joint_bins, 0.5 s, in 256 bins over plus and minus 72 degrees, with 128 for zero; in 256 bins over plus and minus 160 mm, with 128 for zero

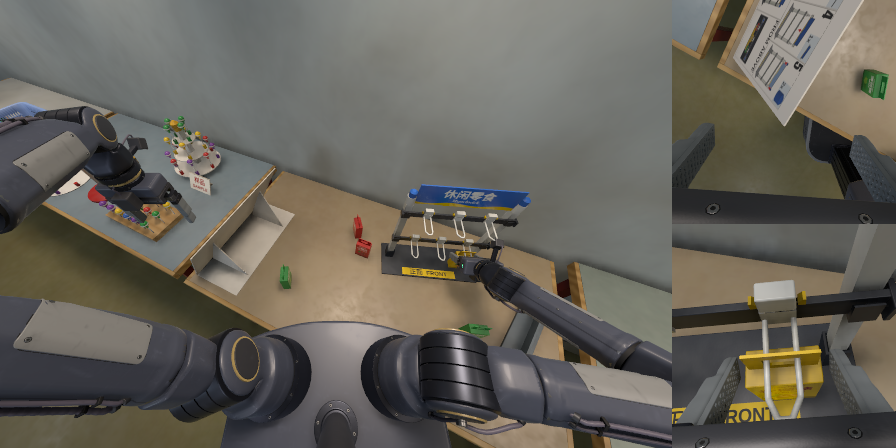R joints 102 59 64 122 33 -24 -113, 409 -451 122, 71 -7 -70, -10 -99 -1, 72. L joints 18 3 -2 93 -19 77 -17, 370 411 402, 0 0 -100, 0 -100 0, 110. Torso joints 567. Base. Head 0 54. Camera 44 -1 831, 58 0 -81, 0 -100 0

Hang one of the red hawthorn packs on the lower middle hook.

133 123 131 133 129 131 129 167 128 128 128 128 128 128 128 255 128 128 128 128 128 128
